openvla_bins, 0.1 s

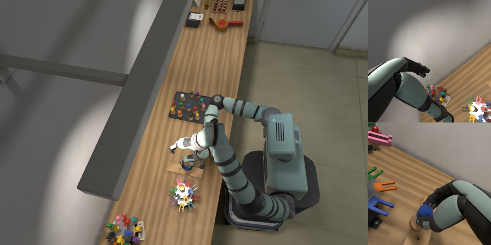R 16 269 1429, -6 77 64, -95 -25 20, 21, tips 13 22 104, 18 55 105, 4 55 105. L 8 107 927, 6 49 87, 99 7 -10, 81, tips 13 10 103, 18 -89 104, 3 -90 105. Base. Camera 1498, -6 -49 -87

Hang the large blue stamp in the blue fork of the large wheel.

127 139 124 127 127 126 18 128 128 128 128 128 128 128 128 128 128 128 128 128 128 128 255 128 128 128 128 128 128 128 128 128 128 128 128
